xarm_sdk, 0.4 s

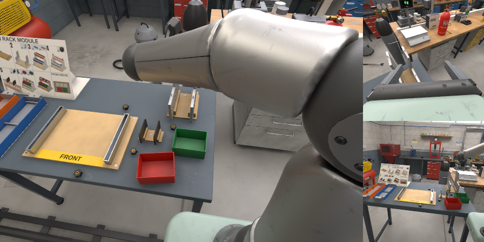R 490 192 363, 76 -44 -47, -47 -88 7, 110. Base. Camera 7 161 682, 62 9 -78, 14 -99 0
arm.set_servo_cartesian([490.0, 192.3, 363.1, 171.5, -61.8, -20.5])
arm.set_gripper_position(850)
base.move(0.0, 0.0, 0.0)

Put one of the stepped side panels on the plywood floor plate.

arm.set_servo_cartesian([539.3, 258.9, 311.7, 162.5, -54.0, 0.1])
base.move(0.0, 0.3, 0.0)
